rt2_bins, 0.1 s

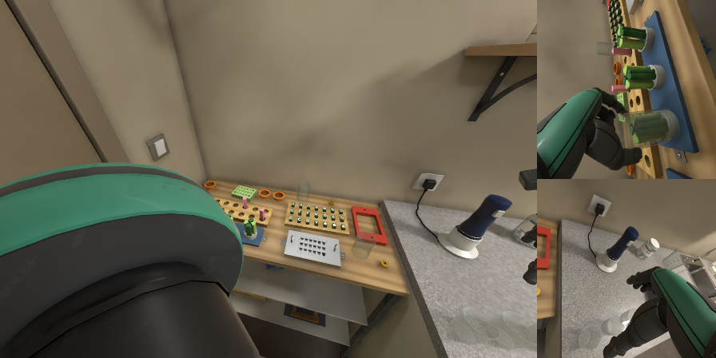R 562 -92 300, 0 0 -100, 100 0 0, 96, tips 15 -12 123, 21 106 124, 4 106 125, -13 107 122, -28 104 102. L 182 631 96, 27 60 -75, -92 40 -1, 35, tips 14 -13 124, 16 -81 125, 6 -45 62, -10 -43 56, -22 -42 51. Base. Head 51 34. Camera 60 70 611, 52 64 -57, 78 -63 -1

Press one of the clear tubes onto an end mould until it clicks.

0 128 128 128 128 128 128 0 128 128 128 128 128 128 128 128 128 128 128 128 128 128 128 128 128 128 128 128 128 204 127 128 127 128 128 128 128 128 128 128 128 128 128 128 128 128 128 128 128 128
